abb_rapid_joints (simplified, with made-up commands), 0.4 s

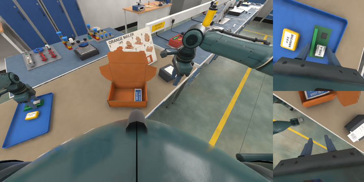R joints 85 46 -83 105 88 -94 -30, 450 -194 1013, 0 0 -100, 100 -2 0, 40. L joints 70 59 -107 32 105 -63 90, 425 674 823, -6 14 -99, 89 46 1, 56. Torso joints 440. Base. Head 0 52. Camera 104 0 1361, 62 0 -79, 0 -100 0
T_ROB_R: MoveAbsJ [85.2,46.4,-82.8,105.1,88.2,-94.4,-30.4], v10, fine, tool0;
T_ROB_R: g_MoveTo 39.9;
T_ROB_L: MoveAbsJ [70.4,59.0,-106.7,31.6,104.6,-63.3,90.2], v10, fine, tool0;
T_ROB_L: g_MoveTo 56.3;
Set_torso [440.4];
Set_base [0.0,0.0,0.0];
Set_head [0.1,52.0];

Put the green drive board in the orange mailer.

T_ROB_L: MoveAbsJ [70.4,59.0,-106.7,31.5,104.6,-63.3,90.1], v10, fine, tool0;
T_ROB_L: g_MoveTo 44.3;
Set_base [-0.1,-0.1,0.0];
